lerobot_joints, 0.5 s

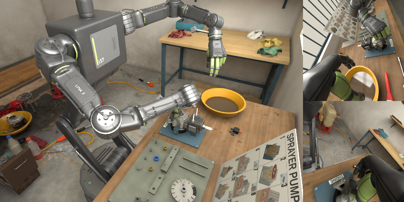R joints 62 15 -69 78 102 -82 -71, 409 37 902, -9 7 -99, -58 81 11, 7, tips 17 31 106, 18 63 108, 6 43 78, -10 40 64, -22 39 59. L joints 106 66 -108 96 119 -55 -40, 493 278 1029, 0 -1 -100, -49 87 -1, 77, tips 15 -1 124, 24 -92 125, 6 -93 125, -10 -41 66, -21 -39 60. Torso joints 450. Base. Camera 662 -599 1476, -40 69 -60, 87 49 -2
{"right_j1.pos": 61.7, "right_j2.pos": 15.5, "right_j3.pos": -69.0, "right_j4.pos": 77.6, "right_j5.pos": 101.9, "right_j6.pos": -81.8, "right_j7.pos": -70.7, "right_grip.pos": 8, "right_thumb_x.pos": 17.3, "right_thumb_y.pos": 31.0, "right_thumb_z.pos": 106.4, "right_index_x.pos": 17.7, "right_index_y.pos": 63.4, "right_index_z.pos": 107.6, "right_middle_x.pos": 5.8, "right_middle_y.pos": 43.3, "right_middle_z.pos": 78.2, "right_ring_x.pos": -9.9, "right_ring_y.pos": 40.0, "right_ring_z.pos": 64.3, "right_little_x.pos": -21.6, "right_little_y.pos": 39.3, "right_little_z.pos": 59.2, "left_j1.pos": 105.8, "left_j2.pos": 65.5, "left_j3.pos": -107.9, "left_j4.pos": 95.5, "left_j5.pos": 119.3, "left_j6.pos": -55.0, "left_j7.pos": -40.0, "left_grip.pos": 80, "left_thumb_x.pos": 14.7, "left_thumb_y.pos": -0.8, "left_thumb_z.pos": 124.5, "left_index_x.pos": 23.9, "left_index_y.pos": -92.2, "left_index_z.pos": 125.2, "left_middle_x.pos": 6.2, "left_middle_y.pos": -92.6, "left_middle_z.pos": 125.2, "left_ring_x.pos": -9.6, "left_ring_y.pos": -40.7, "left_ring_z.pos": 65.6, "left_little_x.pos": -21.1, "left_little_y.pos": -38.8, "left_little_z.pos": 59.7, "t1.pos": 449.8, "forward.pos": 0.0, "left.pos": 0.0, "turn_left.pos": 0.0}

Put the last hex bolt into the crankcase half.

{"right_j1.pos": 64.4, "right_j2.pos": 16.1, "right_j3.pos": -69.7, "right_j4.pos": 79.4, "right_j5.pos": 104.0, "right_j6.pos": -82.2, "right_j7.pos": -68.3, "right_grip.pos": 8, "right_thumb_x.pos": 17.3, "right_thumb_y.pos": 30.3, "right_thumb_z.pos": 106.3, "right_index_x.pos": 17.5, "right_index_y.pos": 63.2, "right_index_z.pos": 107.4, "right_middle_x.pos": 5.9, "right_middle_y.pos": 44.5, "right_middle_z.pos": 76.0, "right_ring_x.pos": -9.9, "right_ring_y.pos": 40.0, "right_ring_z.pos": 66.0, "right_little_x.pos": -21.4, "right_little_y.pos": 39.4, "right_little_z.pos": 59.4, "left_j1.pos": 105.8, "left_j2.pos": 65.5, "left_j3.pos": -107.9, "left_j4.pos": 95.5, "left_j5.pos": 119.2, "left_j6.pos": -55.0, "left_j7.pos": -39.9, "left_grip.pos": 80, "left_thumb_x.pos": 15.1, "left_thumb_y.pos": -0.5, "left_thumb_z.pos": 124.5, "left_index_x.pos": 23.7, "left_index_y.pos": -92.9, "left_index_z.pos": 125.9, "left_middle_x.pos": 5.9, "left_middle_y.pos": -92.9, "left_middle_z.pos": 125.7, "left_ring_x.pos": -9.6, "left_ring_y.pos": -40.7, "left_ring_z.pos": 65.3, "left_little_x.pos": -21.3, "left_little_y.pos": -39.2, "left_little_z.pos": 59.3, "t1.pos": 449.7, "forward.pos": 0.0, "left.pos": 0.1, "turn_left.pos": 0.0}
